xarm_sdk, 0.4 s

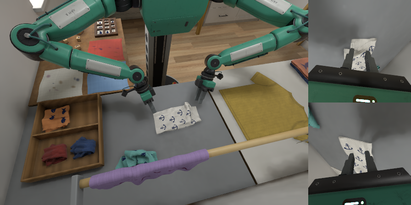R 477 -184 64, 48 30 -83, -87 0 -50, 28. L 475 72 63, 47 -31 -82, 87 1 49, 29. Base. Camera 826 -283 719, -50 15 -85, 24 97 3
right.set_servo_cartesian([476.6, -183.6, 64.2, -148.8, 14.9, -81.1])
right.set_gripper_position(213)
left.set_servo_cartesian([474.7, 72.1, 63.0, 149.1, 16.1, 81.5])
left.set_gripper_position(220)
base.move(0.0, 0.0, 0.0)

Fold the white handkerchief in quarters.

right.set_servo_cartesian([473.2, -185.4, 69.5, -148.9, 14.9, -81.0])
right.set_gripper_position(224)
left.set_servo_cartesian([471.4, 73.6, 67.5, 149.2, 16.1, 81.5])
